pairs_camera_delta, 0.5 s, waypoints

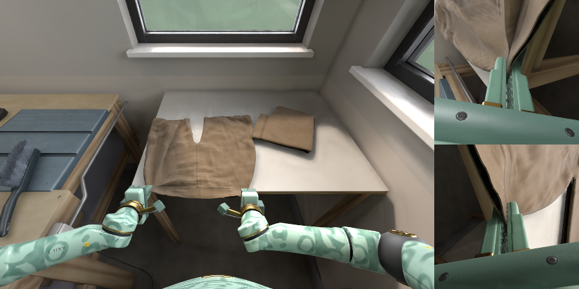R 101 178 651, 1 -23 97, -1 -97 -23, 4. L -249 165 646, 0 -24 97, -2 97 24, 4. Base. Head 0 48. Camera 616, 0 -67 -74

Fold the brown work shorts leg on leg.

R: position x=+0 y=+0 z=+0 rotation rx=-0.1 ry=+0.0 rz=+0.0 grip=+2 | L: position x=+0 y=+0 z=+0 rotation rx=-0.1 ry=+0.0 rz=+0.0 grip=-4 | base forward=+0 left=+0 turn_left=+0.0 | head pan=+0.0 tilt=-0.1
